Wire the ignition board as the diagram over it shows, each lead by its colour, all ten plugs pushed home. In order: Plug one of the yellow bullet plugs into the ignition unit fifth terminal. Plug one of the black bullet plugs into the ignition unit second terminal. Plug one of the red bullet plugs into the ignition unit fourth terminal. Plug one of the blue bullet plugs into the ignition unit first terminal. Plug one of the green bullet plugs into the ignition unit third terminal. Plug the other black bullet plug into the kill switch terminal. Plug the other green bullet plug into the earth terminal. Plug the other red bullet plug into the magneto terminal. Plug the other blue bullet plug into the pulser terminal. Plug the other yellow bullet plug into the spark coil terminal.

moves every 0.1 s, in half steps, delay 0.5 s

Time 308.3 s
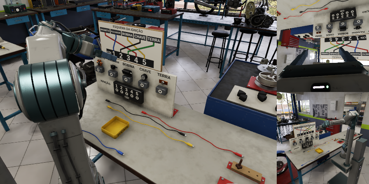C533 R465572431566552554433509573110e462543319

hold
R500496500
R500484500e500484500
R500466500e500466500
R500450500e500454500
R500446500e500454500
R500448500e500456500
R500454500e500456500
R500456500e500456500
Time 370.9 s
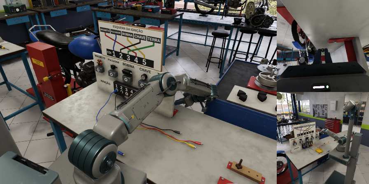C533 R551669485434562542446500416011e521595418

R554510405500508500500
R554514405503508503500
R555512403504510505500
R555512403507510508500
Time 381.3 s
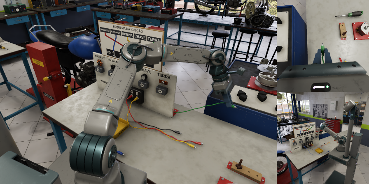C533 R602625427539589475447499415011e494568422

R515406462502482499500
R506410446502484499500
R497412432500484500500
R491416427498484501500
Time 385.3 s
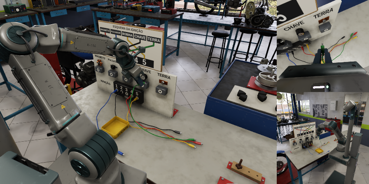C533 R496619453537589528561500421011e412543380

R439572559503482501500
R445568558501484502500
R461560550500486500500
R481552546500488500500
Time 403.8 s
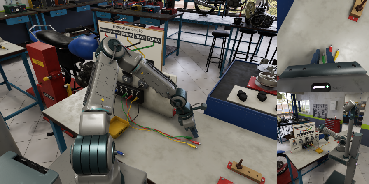C533 R567672421544590496490500401021e469567426

R474500504
R472500505
R473500502
R480502502
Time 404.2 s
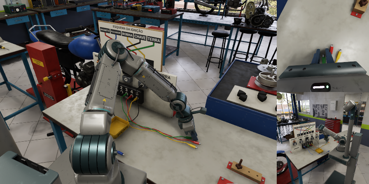C533 R565676421544590495489500401018e471569428

R485506500
R492508501
R496506499
R500504500
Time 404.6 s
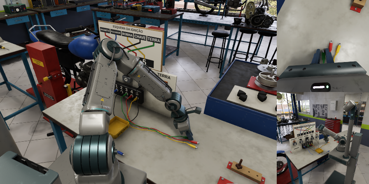C533 R560676422544590495489500401018e467569428

R500504500
hold
hold
R500502500500500500482
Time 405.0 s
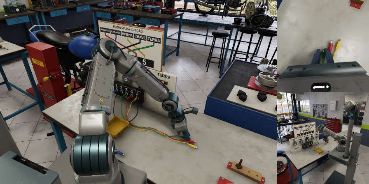C533 R558677422544590495489500401018e465568427

hold
hold
hold
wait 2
R499502498498498501511
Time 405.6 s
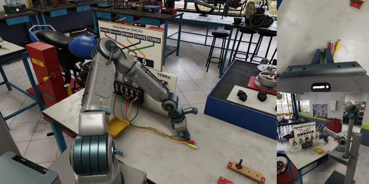C533 R558677423544589495489501401011e465568427

hold
hold
hold
R499500503
R492498502
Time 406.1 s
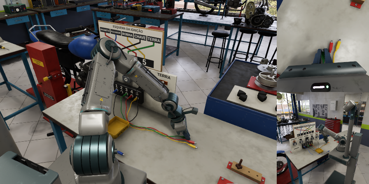C533 R558677422544589495489500401018e465568427

R487498504
R484498503
R486500502
R487500500
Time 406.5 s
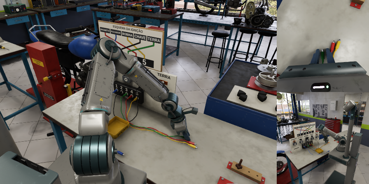C533 R557677422544590495489500401022e465568427

R492502501
R496504499
hold
hold
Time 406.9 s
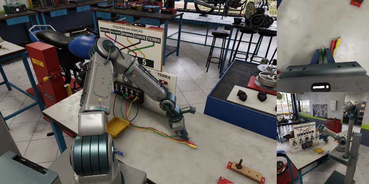C533 R555677423544590495489500401022e462567427

hold
R500502500500500500478
hold
hold
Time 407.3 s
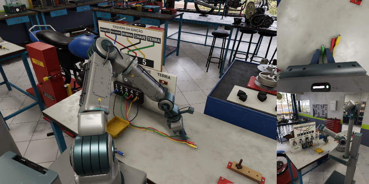C533 R553677423544589495489500401022e461567427

hold
hold
hold
R500494500
R500482500500498500500
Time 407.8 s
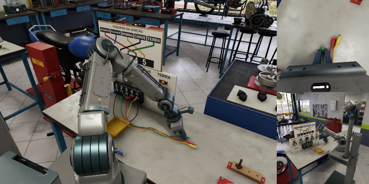C533 R553677423545589496490500401011e462567427

R497462503502494499500
R490444507502488499500e472466478
R480430515500480500500e460456467
R467428523498472501500e458444455
R459432530500466500500e463434445
R450440535500462500500e467436441
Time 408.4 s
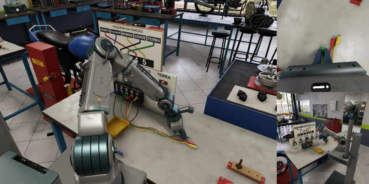C533 R553676423544589496490500401011e461566426

R444450541500460500500
R442454542500460500500
R441456540500458500500
R442454542500458500500
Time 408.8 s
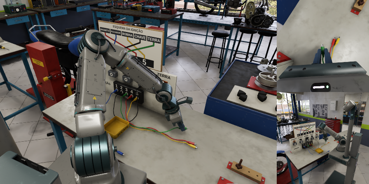C533 R548661427545589503506500400011e452553416

R442454542500458500500
R442456542498460501500e480468445
R441456540500460500500e483472447
R443456539500460500500
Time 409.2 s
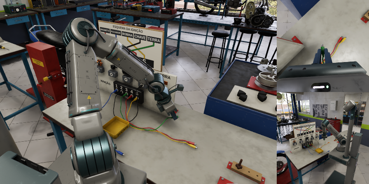C533 R539652434543589514530501405011e448544407

R452462541500462500500
R469472541500466500500
R488486542501472502500
R503494535501478502500
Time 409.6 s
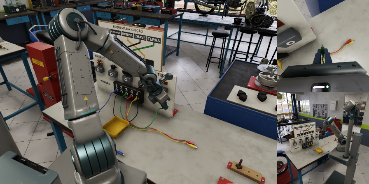C533 R525642443536589526559500419011e443534392

R508500525500486500500
R507500517500492500500
hold
R503500503
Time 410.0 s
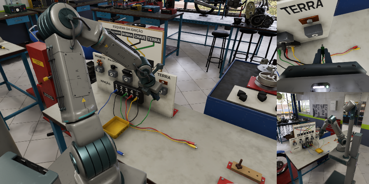C533 R517635450530589534576500435011e444531387

hold
hold
hold
R501500504
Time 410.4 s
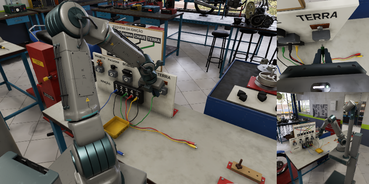C533 R518635456525589537583500444011e449530388

R508502512
R513502521
R517502526
R516500524
R516498524
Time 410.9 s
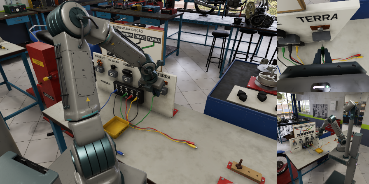C533 R518635456525589537583500444011e449530388

hold
R512500517
R508500512
R509500514
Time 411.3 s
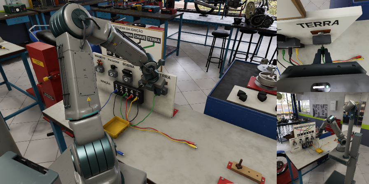C533 R520635459524590537583500444011e450533393

R511500515
R512500517
hold
hold
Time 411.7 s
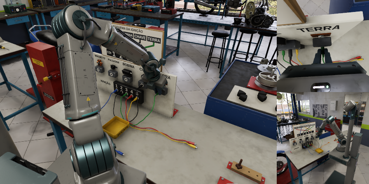C533 R521635460524590536583500444011e450534394

R507500510
R503500503
R499500498
R497500497
hold
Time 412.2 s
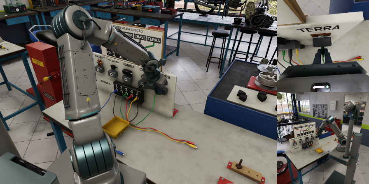C533 R521635460523590536583500444011e450534394

hold
R499500498500500500513
hold
hold
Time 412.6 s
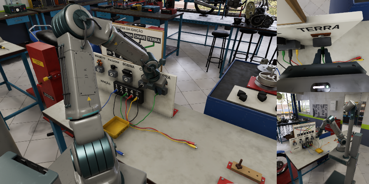C533 R521635460525589537583500444011e451532392

hold
hold
hold
R499492496
